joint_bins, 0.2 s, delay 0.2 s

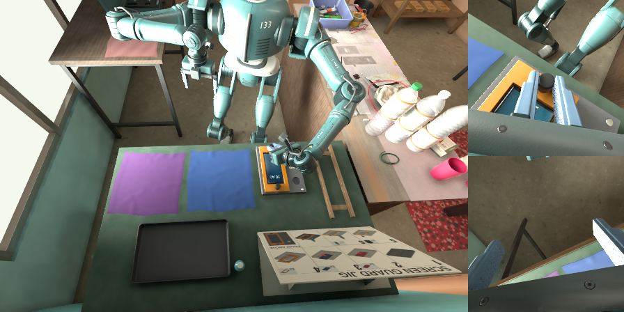R joints 101 45 -84 129 -75 96 -95, 323 -141 178, 0 0 -100, 0 100 0, 110. L joints 80 39 -94 65 -48 98 -116, 447 196 52, -58 -49 -65, -64 77 -1, 19. Torso joints 289. Base. Camera 943 126 798, -48 -9 -87, -24 97 4

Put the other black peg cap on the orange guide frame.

128 128 128 128 128 128 128 255 128 128 128 128 128 128 128 78 128 128 128 128
